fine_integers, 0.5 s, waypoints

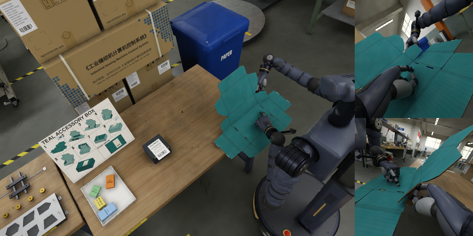R 521 -143 835, -42 25 -87, 5 97 25, 0, tips 33 78 94, 25 107 122, 6 40 64, -10 38 59, -22 38 54. L 386 -10 786, 44 -21 -87, -80 36 -49, 0, tips 33 -75 98, 28 -113 120, 6 -40 64, -10 -37 58, -22 -37 54. Base. Camera -107 773 2047, 55 -28 -79, -60 -79 -14
52083,-14301,83490,22,-26839,-3514,0,3280,7799,9427,2532,10728,12202,570,3981,6386,-972,3764,5866,-2220,3772,5413,38583,-1010,78599,-15246,23574,-6170,0,3278,-7483,9764,2850,-11330,12035,557,-4022,6404,-1004,-3734,5837,-2209,-3725,5422,0,0,0

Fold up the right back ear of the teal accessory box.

47794,-14171,82945,936,-28471,-2003,0,3280,7803,9416,3566,11842,11673,573,3983,6377,-968,3735,5865,-2210,3773,5405,38890,-877,77152,-15419,23900,-5293,0,3275,-7761,9485,2880,-9726,12571,567,-4072,6412,-1012,-3750,5819,-2185,-3727,5420,0,0,2
